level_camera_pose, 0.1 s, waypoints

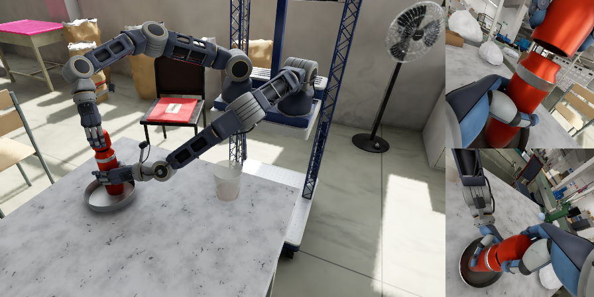R -390 462 718, 0 100 2, 39 2 -92, 50, tips 13 8 105, 18 70 105, 3 72 105, -10 67 102. L -405 588 727, -75 21 63, 65 0 76, 60, tips 13 -5 104, 17 -84 106, 4 -70 105, -10 -73 102. Camera 690, 0 57 82, 100 1 0
R402615430500600502539502408050t500500500i500500500m500500500r500500500 L399647432425521563565500576060t500500500i500500500m500500500r500500500

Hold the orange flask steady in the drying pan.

R402615430500600502538502408036t503540488i499476495m502486498r500494499 L399647432425521563565500576001t503458489i500522502m500512498r500499500
